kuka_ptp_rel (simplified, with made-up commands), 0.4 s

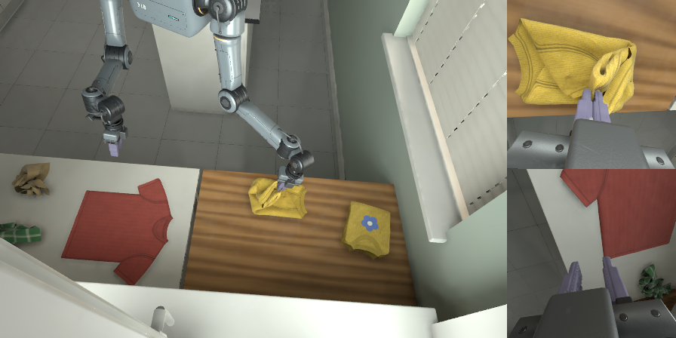R joints 14 -4 -25 90 -63 -98 -28, 454 -30 1010, 23 -8 -97, 89 42 18, 34. L joints 11 5 79 76 -14 -96 -41, 228 600 895, 10 -23 -97, 37 -89 25, 5. Torso joints 648. Base. Camera 907 753 2093, -49 -21 -84, -46 89 5

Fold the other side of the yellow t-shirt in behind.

L: PTP_REL {A1 0.60, A2 7.59, A3 3.64, A4 -13.75, A5 -0.42, A6 4.22, A7 -3.29}
L: GRIP(6.0)
